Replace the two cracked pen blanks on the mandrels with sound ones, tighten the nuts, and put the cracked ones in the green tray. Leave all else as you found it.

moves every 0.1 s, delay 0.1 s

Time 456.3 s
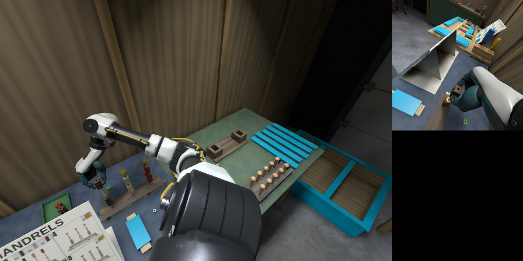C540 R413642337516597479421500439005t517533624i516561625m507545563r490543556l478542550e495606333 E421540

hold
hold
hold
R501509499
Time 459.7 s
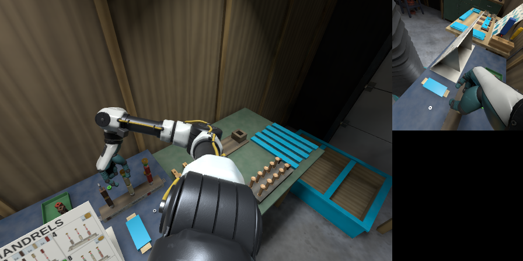C540 R436639337538590481429516431017t516524624i515570626m506543574r490540566l479539559e508594341 E421540

R528513452492487499500
R526520457492489502500
R522533469492496506500
R517543485494505508500
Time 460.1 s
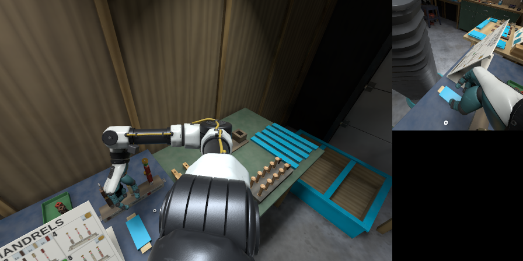C540 R447647320542588478440508420017t516524624i515570626m506543574r490540566l479539559e516591342 E421540

R512547501498513509500
R509547513502517508500
R509544521505518507500
R510541524506518506500
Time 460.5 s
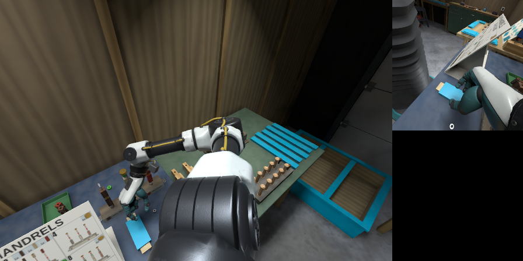C540 R452668322525592471425499433017t516524624i515570626m506543574r490540566l479539559e526588341 E421540

R512539527508518506500
R513534526508516505500
R511526521507512503500
R506516513505507502500
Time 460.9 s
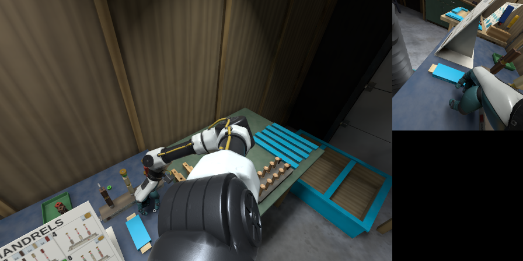C540 R456681331514596475414499450017t516524624i515570626m506543574r490540566l479539559e530587340 E421540

R502507505
hold
hold
hold
hold
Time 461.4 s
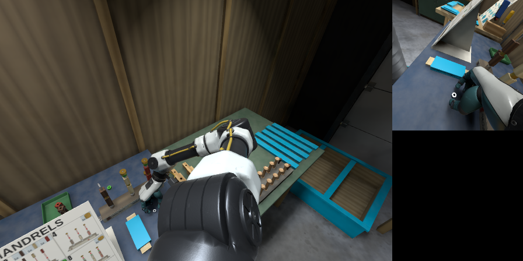C540 R457684334512597477412500453017t516524624i515570626m506543574r490540566l479539559e531589339 E421540

hold
hold
R498498499
hold
R499499499
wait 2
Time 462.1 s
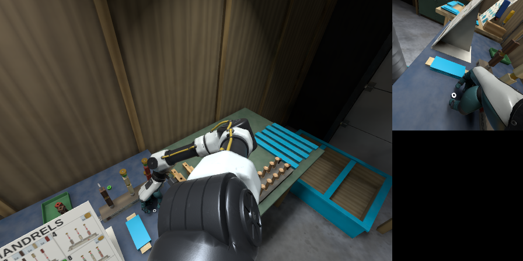C540 R457684334512597477412500453017t516524624i515570626m506543574r490540566l479539559e531589339 E421540

R499502500
R499506500
R499508499
R499508499
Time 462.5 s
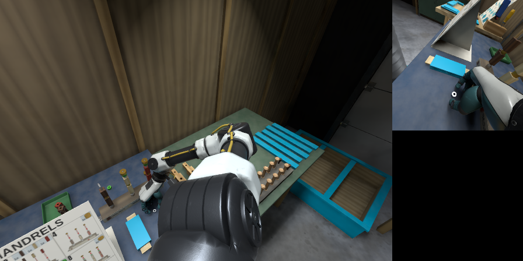C540 R457686334512597477412500453017t516524624i515570626m506543574r490540566l479539559e531591338 E421540

R499505499
hold
hold
Rt499505500i500494500
hold
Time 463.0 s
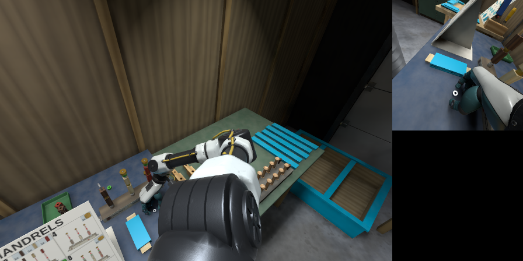C540 R457688334512597477412500453017t516524624i515570626m506543574r490540566l479539559e532596335 E421540

Rt499505500i500494500
Rt500505500i501493500
Rt500505500i501494500
Rt500505500i501493500
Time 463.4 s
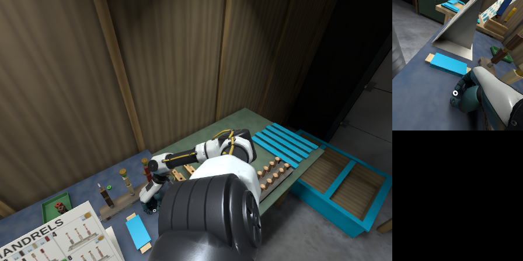C540 R457688334512597477412500453009t515529625i515563626m506543574r490540566l479539559e532596335 E421540

Rt500505500i501494500
Rt500506500i501493500
Rt500504498i500495498m500500499
Rt500505498i500494498m500500497r500500498l500500498
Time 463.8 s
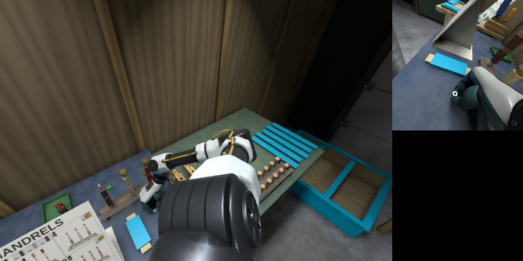C540 R457688334512597477412500453002t515533625i516557627m506543574r490540566l479539559e532595335 E421540

Rr500500497
Ri501496498m500500497r500500497l500500497
Rm500500497r500501498
hold
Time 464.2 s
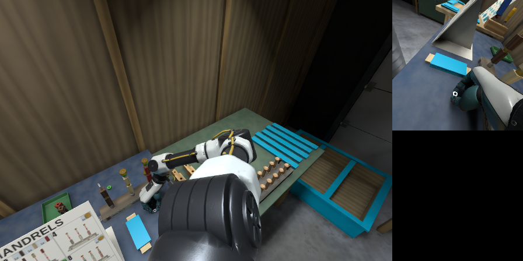C540 R457688334512597477412500453002t515533625i516556626m506543571r490540563l479539557e532596335 E421540

hold
R499492499
R500484498
R501474495498499499500m500500499r500500499l500501499
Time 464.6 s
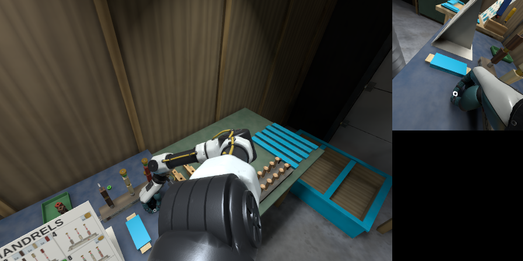C540 R457687334512597477412500453002t515533625i516556625m506543569r490541562l478539556e531591337 E421540

R503470490496498497500
R505474482492495495500
R504480475489491493500
R495475474488488493500
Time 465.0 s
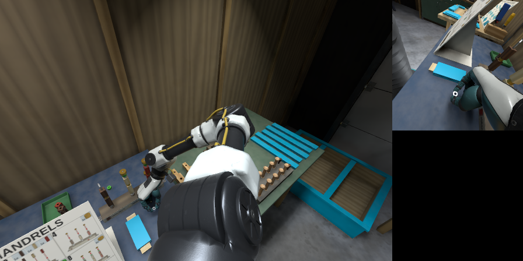C540 R459677329518594471414500449002t515533625i516556625m506544568r490541561l478540555e528580343 E421540

R483465480491486494500
R474456490496486495500
R470453499500488496500
R470452507504490497500
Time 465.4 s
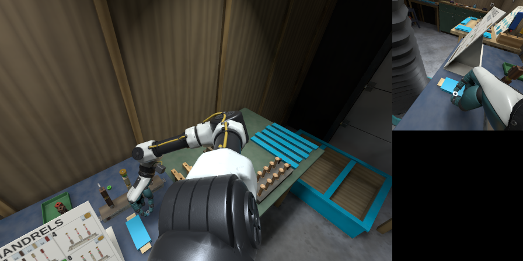C540 R454665323529589466423500436002t515533625i516556625m506544568r490541561l478540555e525585342 E421540

R472452512505492498500
R474452517505495498500
R475456520504498498500
R468467517502502502500
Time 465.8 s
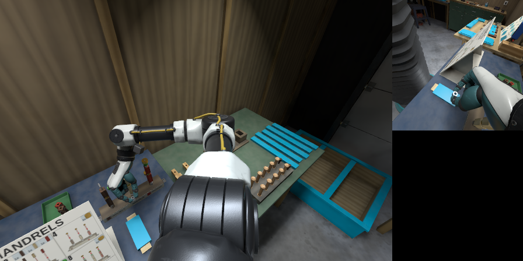C540 R443647328535590475431507428002t515533625i516556625m506544568r490541561l478540555e517587343 E421540

R458477512501506507500
R452480507502508510500
R452477506505508510500
R458483504506507509500
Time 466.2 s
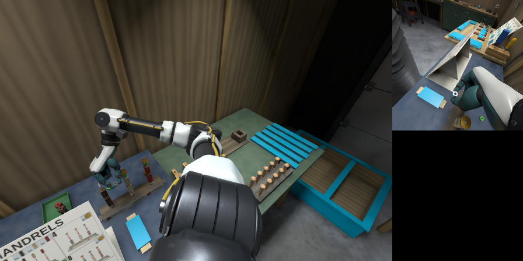C540 R428636334527593475426504432002t515533625i516556625m506544568r490541561l478540555e506596340 E421540

R466495503505506508500
R479507501503504505500
R492512500
R500509499
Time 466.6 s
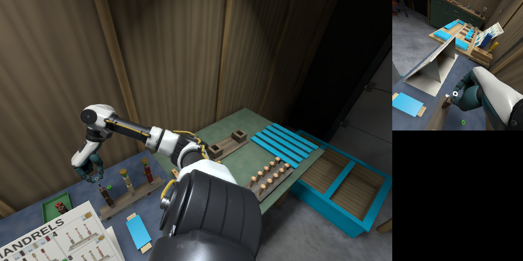C540 R414633336516596479421500439002t515533625i516556625m506544568r490541561l478540555e496602336 E421540

hold
hold
hold
Rt501506498
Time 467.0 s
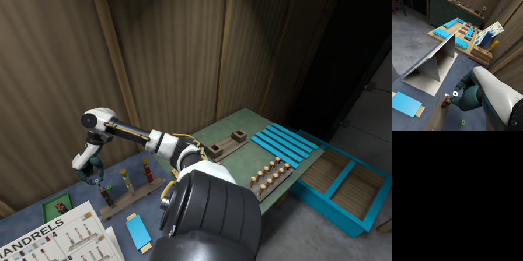C540 R413636336516597479421500439002t515533625i516556625m506544568r490541561l478540555e496604335 E421540

hold
hold
hold
hold
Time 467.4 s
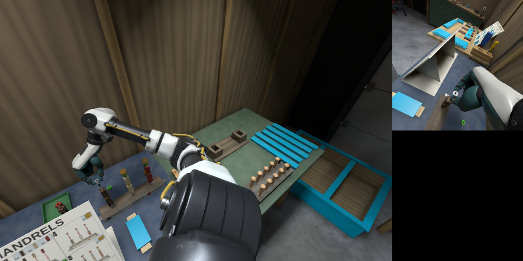C540 R413636336516597479421500439001t515534624i516557626m506544568r490541561l478540555e496604335 E421540

R501501499
R501503499
R501504499
R501503499
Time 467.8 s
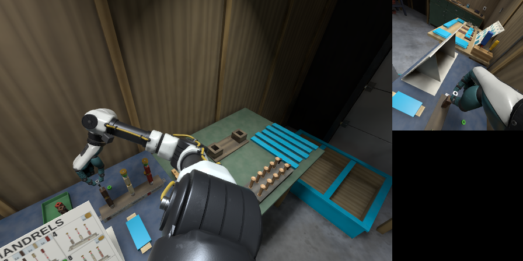C540 R414637336516597479421500439001t515534624i516557626m506544568r490541561l478540555e496604335 E421540

R500502499
R500501499
hold
hold
